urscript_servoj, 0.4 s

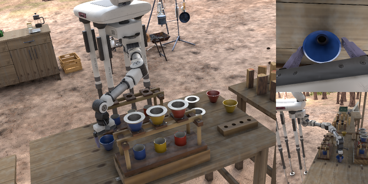R joints 20 89 103 55 -96 -79 -77, 696 -486 56, 0 0 -100, 4 -100 0, 103. Torso joints 658. Base. Camera 1988 -958 1010, -79 43 -45, 53 84 -12
servoj([0.3481, 1.5512, 1.7908, 0.9609, -1.6772, -1.3823, -1.3456])
rq_move(16)
set_torso([0.658])
set_base([0.000, 0.000, 0.0000])

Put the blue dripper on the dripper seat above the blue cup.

servoj([0.3450, 1.5578, 1.7859, 0.9667, -1.6786, -1.3893, -1.3482])
rq_move(61)
set_base([0.000, 0.000, -0.0002])
